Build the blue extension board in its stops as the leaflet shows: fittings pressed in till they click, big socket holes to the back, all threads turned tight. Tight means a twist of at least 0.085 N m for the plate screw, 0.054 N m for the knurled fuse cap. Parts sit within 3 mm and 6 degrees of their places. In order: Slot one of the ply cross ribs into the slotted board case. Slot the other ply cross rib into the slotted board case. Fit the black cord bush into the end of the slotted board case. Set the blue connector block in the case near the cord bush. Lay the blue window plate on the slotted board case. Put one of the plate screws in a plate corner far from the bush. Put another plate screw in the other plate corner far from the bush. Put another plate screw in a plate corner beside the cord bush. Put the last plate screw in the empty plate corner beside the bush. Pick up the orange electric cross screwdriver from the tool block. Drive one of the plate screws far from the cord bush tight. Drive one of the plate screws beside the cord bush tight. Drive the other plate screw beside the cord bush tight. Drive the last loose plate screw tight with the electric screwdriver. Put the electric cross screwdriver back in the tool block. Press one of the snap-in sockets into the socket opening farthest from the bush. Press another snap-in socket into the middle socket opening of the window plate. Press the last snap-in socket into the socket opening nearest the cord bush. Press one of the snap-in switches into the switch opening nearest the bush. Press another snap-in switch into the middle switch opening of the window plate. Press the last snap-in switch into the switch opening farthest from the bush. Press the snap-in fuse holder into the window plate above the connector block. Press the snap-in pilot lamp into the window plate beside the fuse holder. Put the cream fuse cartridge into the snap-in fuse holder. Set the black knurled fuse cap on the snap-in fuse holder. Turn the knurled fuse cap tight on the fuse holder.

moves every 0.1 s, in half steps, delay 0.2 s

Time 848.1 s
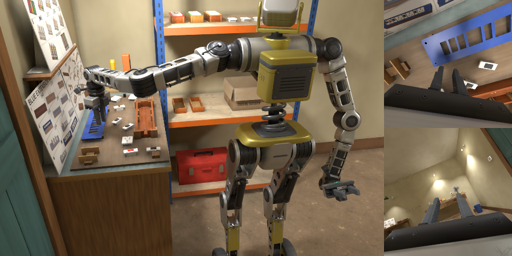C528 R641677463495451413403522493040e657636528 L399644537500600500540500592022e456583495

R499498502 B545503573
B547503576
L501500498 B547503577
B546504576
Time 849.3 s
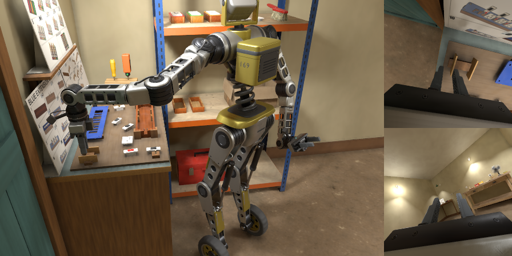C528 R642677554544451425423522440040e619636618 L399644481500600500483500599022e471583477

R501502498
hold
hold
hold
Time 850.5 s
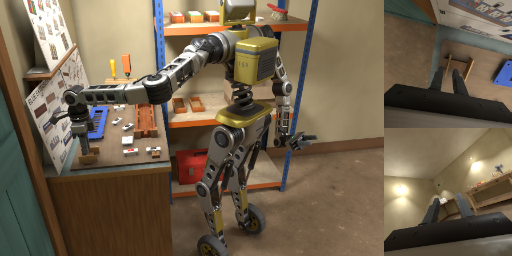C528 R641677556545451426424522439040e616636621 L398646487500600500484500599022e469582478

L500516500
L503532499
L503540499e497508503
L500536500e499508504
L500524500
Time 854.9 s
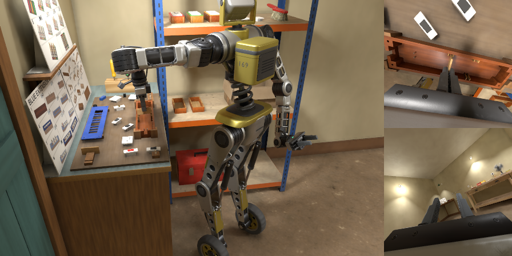C528 R641677556545451426424522439040e616636621 L440646574507600501485500599003e440567505

L499506497499500504500
L500508500500500508500
L500510500499500510500
L500512500500500508500
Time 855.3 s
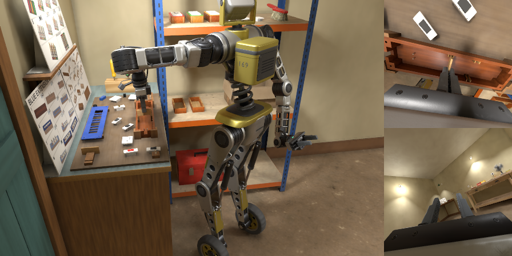C528 R641677556545451426424522439040e616636621 L440647574506600501484500599003e440567506

L500512500
L502510501
L502510501
L500512500
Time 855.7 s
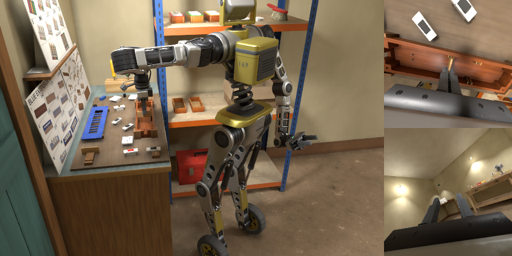C528 R642677556545451426424522439040e616636621 L440650574500600500485500599003e439568507

L500512500
L500512500
L500512500
L500510500
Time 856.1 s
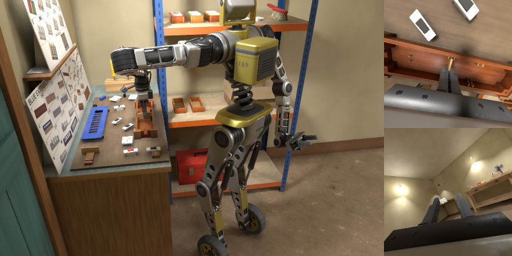C528 R641677556545451426424522439040e616636621 L441652574500600500485500599003e439568507

L500510500
L500512500
hold
hold
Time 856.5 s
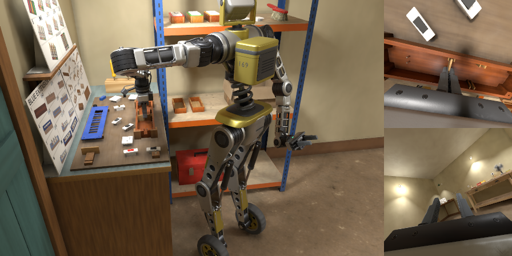C528 R642677556545451426424522439040e616636621 L441654574500600500485500599003e438569508

L500504500500500500511
hold
hold
hold
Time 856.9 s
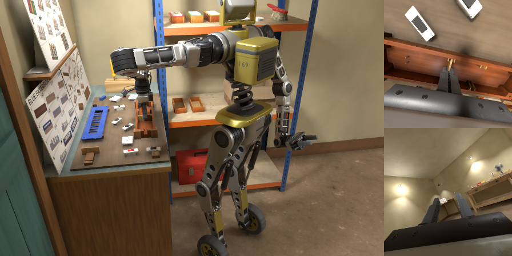C528 R642677556545451426424522439040e616636621 L441655574500600500485500599008e438569509

L500492500
L500478500
L493464489
L476458463
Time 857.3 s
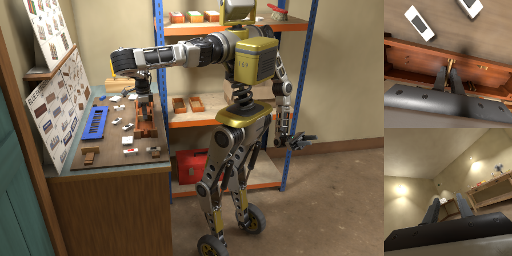C528 R641677556545451426424522439040e616636621 L441655574500600500485500599014e438569509

L460466435
L449482417
L445492409497500501508
L443496407
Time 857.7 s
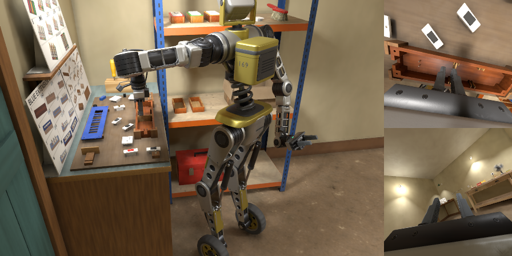C528 R642677556545451426424522439040e616636621 L436647566500600501485499599014e445569498

L441498406
L441498406500500500500
L441498406
L441496406e532512479
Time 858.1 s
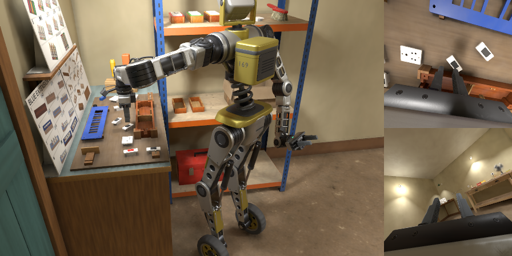C528 R642677556545451426424522439040e616636621 L424646546500600500484500599022e457573485

L441496406e524510484
L441498408e516506490
L441498408e508504496
L443496409
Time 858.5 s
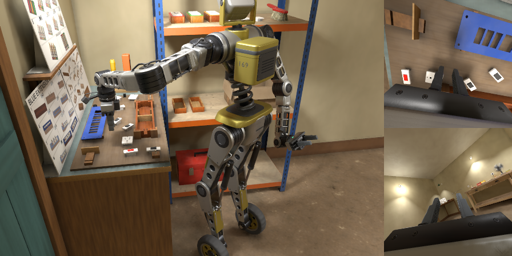C528 R641677556545451426424522439040e616636621 L411645526500600501484500599022e464575480

L449500417
L462508440
L478512464
L490508484
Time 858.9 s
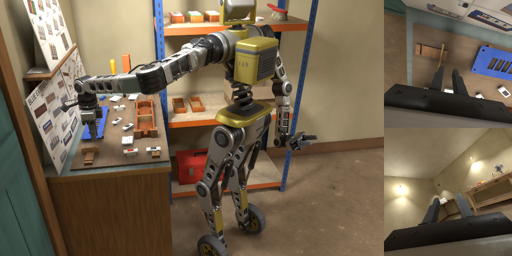C528 R642677556545451426424522439040e615636621 L399645506500600501484499599022e464575480

hold
hold
hold
hold
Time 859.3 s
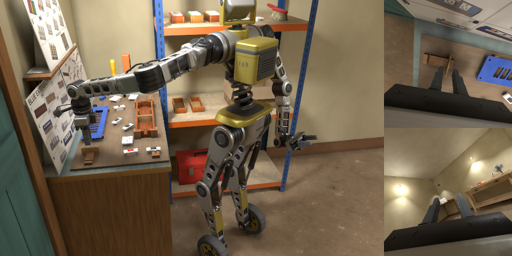C528 R641677556545451426424522439040e615636621 L396646501500600500485500599022e463574481

L504516501
L510532503
L508538502
L502536501
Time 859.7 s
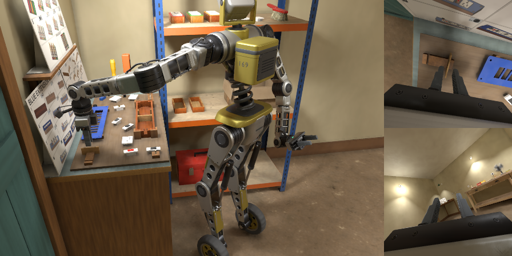C528 R642677556545451426424522439040e615636621 L397649502500600500485500599022e463574481

L500524500
L500510500
L500502500
hold
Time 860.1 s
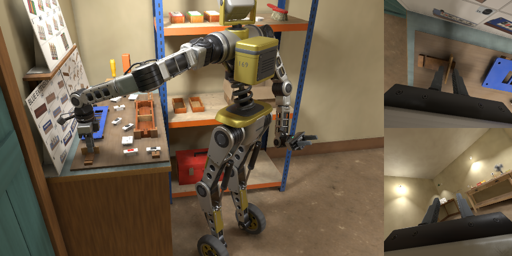C528 R641677556545451426424522439040e615636621 L397655502500600500485500599022e462574482

L500500500500500500478
Le503508499
hold
hold
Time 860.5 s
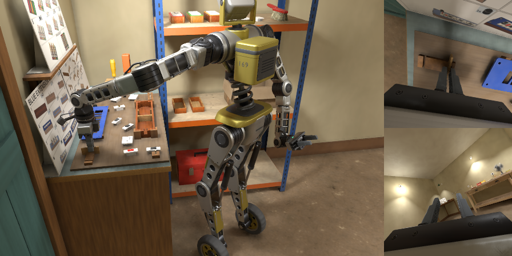C528 R641677556545451426424522439040e615636621 L397655502500600500485500599003e461574482

L500500500
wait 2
L500486500
L503472505
L516462530
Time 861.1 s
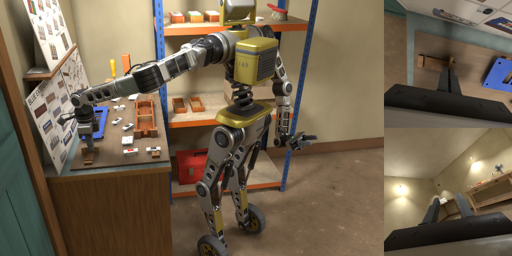C528 R642677556545451426424522439040e616636621 L397655502500600500485500599003e462575481

L529462561501500498500
L538472585
L543486597
L546494602501500496500e481502515
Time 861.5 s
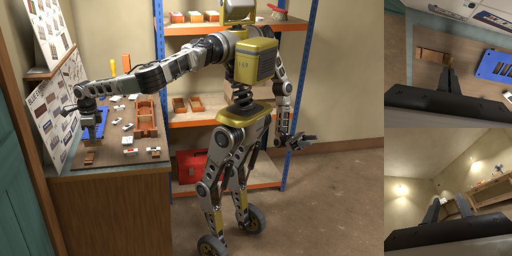C528 R642677556545451426424522439040e616636621 L400648508500600500484500599003e464575480

L547494603
L546492602501500496500
L548494601
L546494602
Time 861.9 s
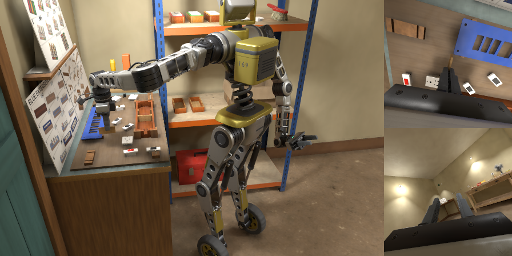C528 R641677556545451426424522439040e616636621 L410645530502600500484500599003e461574482

L546494602501500496500
L547494603
L547494603
L546492602501500498500
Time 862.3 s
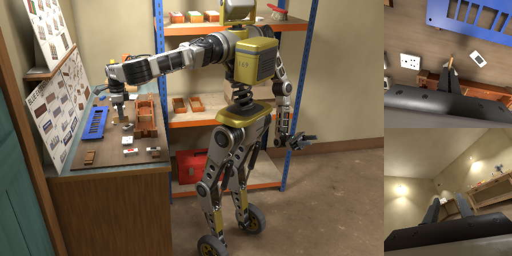C528 R642677556545451426424522439040e616636621 L420644552504600500485501599003e451571491

L546492602501498496500e452478581
L546494600e455476584
L542494595503500499500e463482585
L532508571e475494568
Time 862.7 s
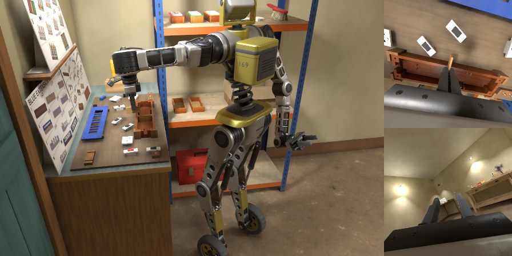C528 R641677556545451426424522439040e616636621 L430643575506600500484501599003e439567506

L520520544501500498500e485502548
L509516519
L503506505
hold
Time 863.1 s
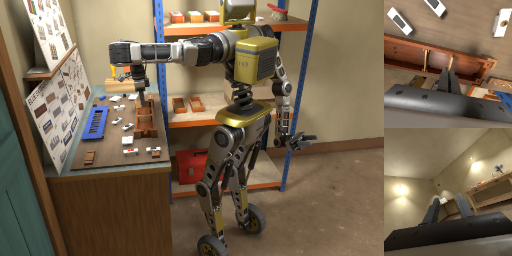C528 R641677556545451426424522439040e616636621 L437644590506600501484500599003e433565522

hold
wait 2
L498502499500502500500
L498506499
L498508499
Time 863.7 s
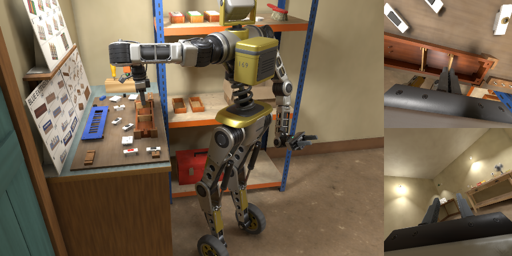C528 R642677556545451426424522439040e616636621 L437645591507600501484500599003e433566523

L498508499
L497508501
L496508501501500504500
L496512499500502506500
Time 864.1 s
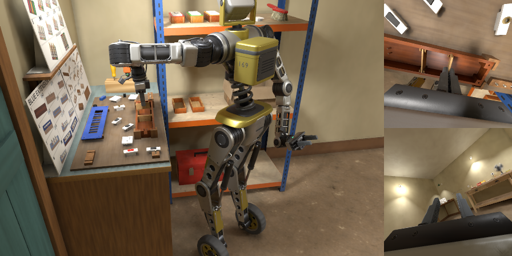C528 R642677556545451426424522439040e616636621 L437646591507600501485500599003e433566523

L498516499500502508500
L498500499500500500500
hold
L497500501
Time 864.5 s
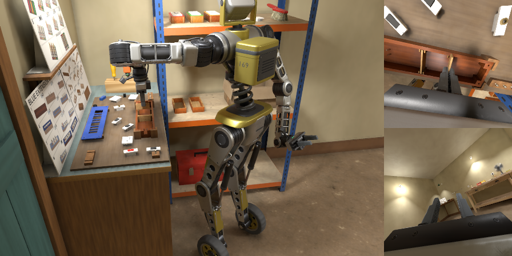C528 R642677556545451426424522439040e616636621 L437647591501600500485500599003e433566524

L502500501
hold
hold
hold
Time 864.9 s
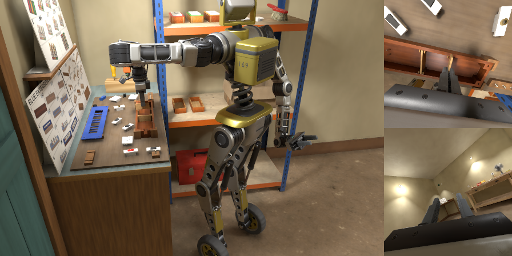C528 R641677556545451426424522439040e616636621 L437647591503600501485500599003e433566523

L500496500
L500492500
L500492500501500496500
L502494501502500492500
hold
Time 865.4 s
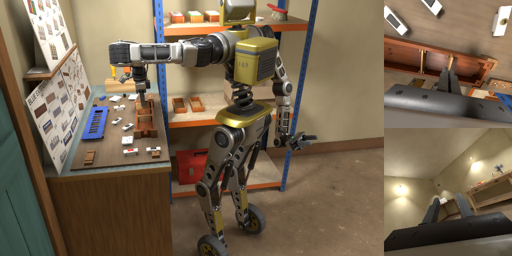C528 R642677556545451426424522439040e616636621 L437646591504600501485500599003e433566523

hold
hold
L500502500
L498506499498500499500
L498508499
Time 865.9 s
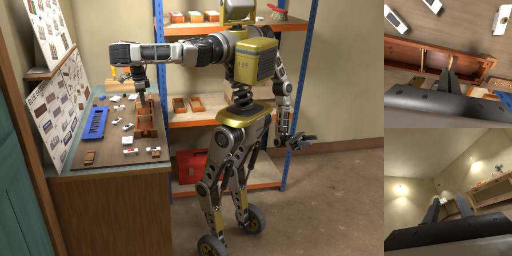C528 R642677556545451426424522439040e616636621 L437645591507600502485499599003e433566522

L498508499
L498508499
L496508499501500503500
L496512499500500506500
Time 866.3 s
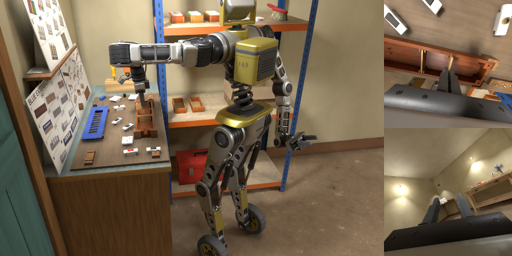C528 R642677556545451426424522439040e616636621 L437646591507600501485500599003e433566523

L498516499497500510500
L498500499501500498500
L498498499
hold
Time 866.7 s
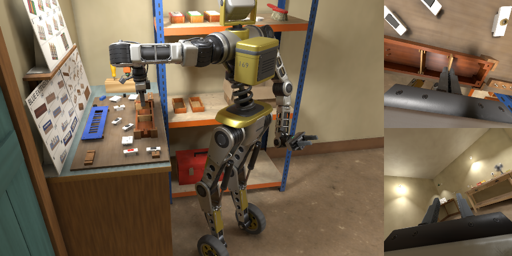C528 R642677556545451426424522439040e616636621 L437647591502600500485500599003e433566524

hold
hold
hold
L500500500
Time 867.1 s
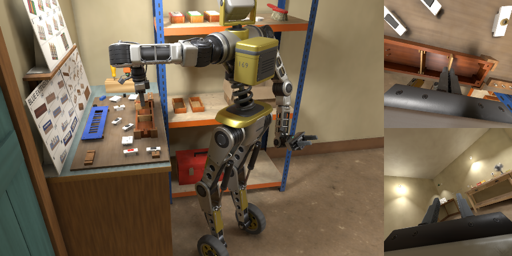C528 R641677556545451426424522439040e616636621 L436646591505600501485499599003e433566522

L500496500
L500494500
L500492500499500497500
L503494499499500496500
hold
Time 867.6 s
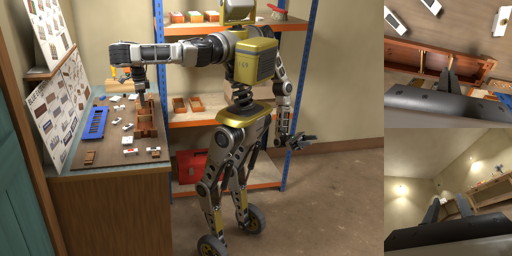C528 R642677556545451426424522439040e616636621 L436646591505600501485499599003e433566522

hold
hold
L500502500
L498504499
L498508499
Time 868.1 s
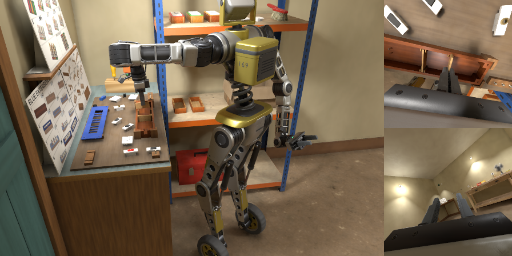C528 R642677556545451426424522439040e616636621 L437645591507600501485500599003e433566522

L500508500
L500508500
L498508499499500502500
L496510499498502506500
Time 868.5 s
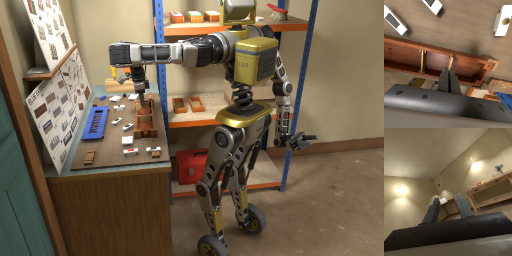C528 R641677556545451426424522439040e616636621 L436646591507600501485500599003e433567522

L498514499500502508500
L498500499501500498500
L498500499
hold
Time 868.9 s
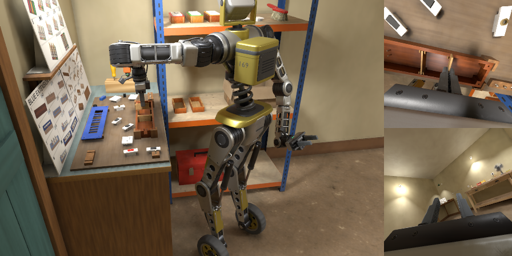C528 R642677556545451426424522439040e616636621 L436647591502600500486500599003e433566523

L500502500
hold
hold
L498496499
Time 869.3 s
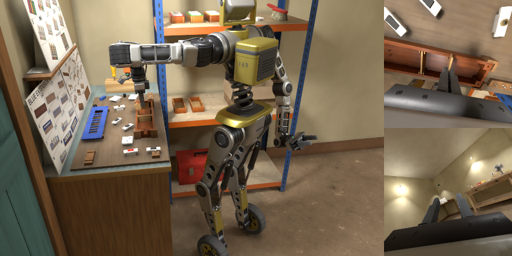C528 R642677556545451426424522439040e616636621 L436647591505600501486500599003e433567523

L500490500501500498500
L510490501502500494500
L518496502502500492500
L514500502502498494500
hold
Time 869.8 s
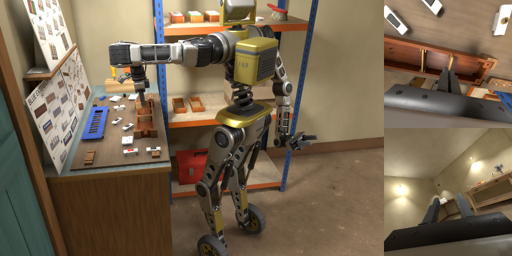C528 R641677556545451426424522439040e616636621 L437645591508600501486500599003e433566522

hold
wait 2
L500504500
L500506500
L500508500
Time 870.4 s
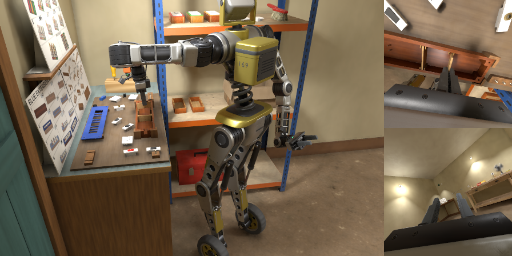C528 R642677556545451426424522439040e616636621 L438645591510600502485499599003e433567522

L500508500499502502500
L498506499
L498506499499500504500
L498510499500500508500
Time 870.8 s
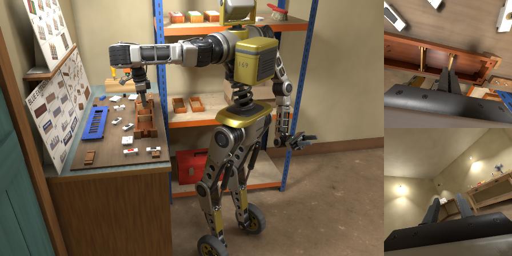C528 R642677556545451426424522439040e616636621 L438647591509600502486500599003e433567522

L500512500499500510500
L500512500498500508500
L500512500
L500512500
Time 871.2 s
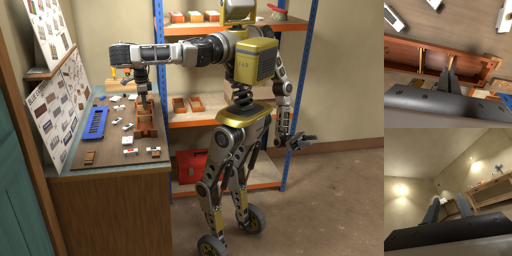C528 R642677556545451426424522439040e616636621 L439649591503600501485500599003e433567523

L500512500
L500512500
L500512500
L500510500
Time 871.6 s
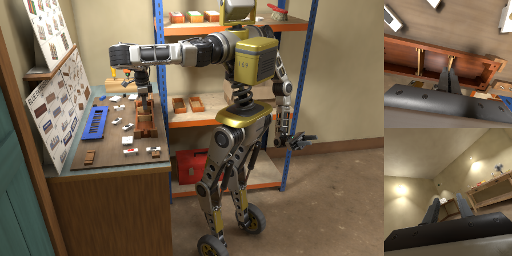C528 R641677556545451426424522439040e616636621 L439651591503600500486500599003e432568524

L500510500
L500512500
L500512500
L500510500
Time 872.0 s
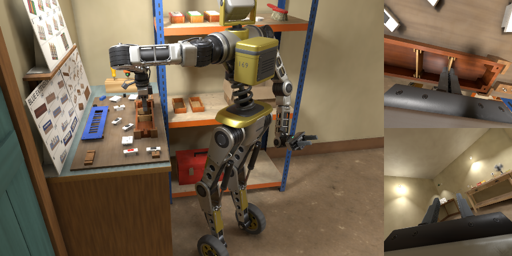C528 R642677556545451426424522439040e616636621 L439654591503600500486500599003e432569525

hold
hold
L500500500500500500500
hold
hold
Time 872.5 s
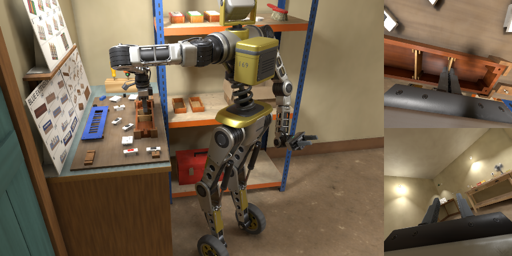C528 R642677556545451426424522439040e616636621 L439655591502600500485500599003e432570526

hold
hold
L500500500500500500511
hold
hold
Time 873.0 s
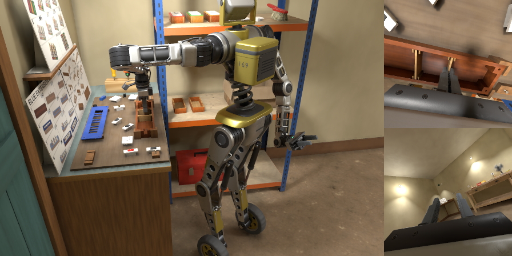C528 R641677556545451426424522439040e616636621 L439655591502600500485500599003e432570526

hold
L500490500
L500468500501500498500
L495456511503492499500
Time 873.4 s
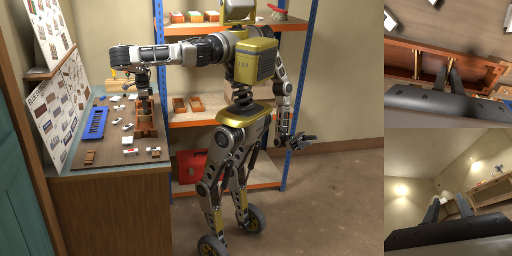C528 R642677556545451426424522439040e616636621 L439655591502600500485500599014e432570526

L485460529505480497500
L469472551508464494500
L456488574511446491500
L448500586511436491518
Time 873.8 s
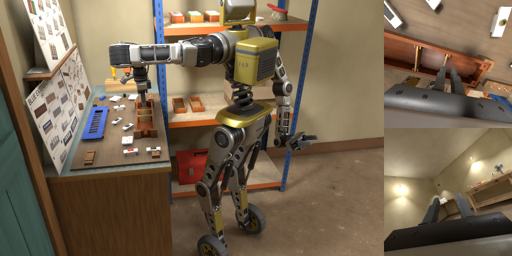C528 R642677556545451426424522439040e616636621 L436646595504600503475498597014e432568525

L446504592513434492500e493506563
L446504592513434492500e495506561
L444502591515434492500e499510563
L444502591516434490500
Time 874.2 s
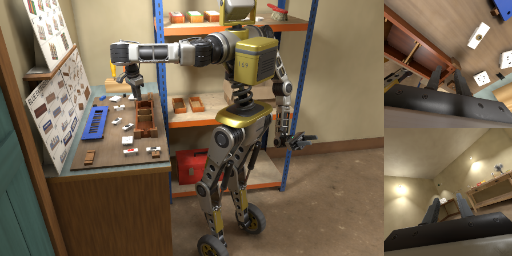C528 R641677556545451426424522439040e616636621 L425646614506599515434493575032e431569536

L443502589516434490500
L442502591513434492500
L442502591513434492500
L446502586513434492500
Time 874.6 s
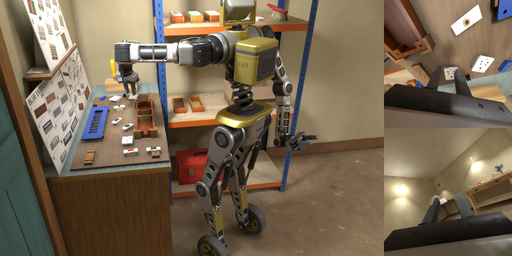C528 R641677556545451426424522439040e616636622 L413646633503596528406494533032e431572550

L449502574514434494500
L461508557512448495500
L473518538505474497500
L485522521
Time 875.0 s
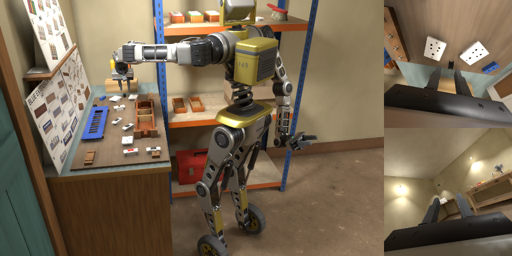C528 R641677556545451426424522439040e616636622 L402647651494593536401499485032e435576567

hold
hold
hold
hold
